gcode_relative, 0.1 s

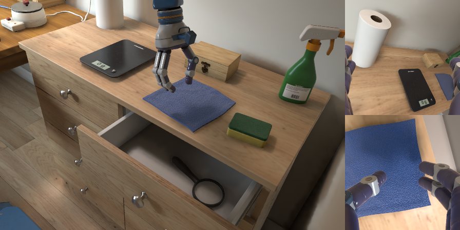R 608 -342 83, -8 -31 -95, -96 28 -1, 43, tips 0 -31 146, 12 30 147, -12 30 147. L 630 233 313, 83 -48 -29, -34 -84 42, 126, tips 0 75 146, 12 -74 147, -12 -74 147. Camera 79 -685 478, 65 43 -62, 60 -80 7

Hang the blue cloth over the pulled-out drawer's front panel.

T1 G91 G1 X1.2 Y-0.8 Z-2.7 A-1.9 B1.5 C6.9 S43.5
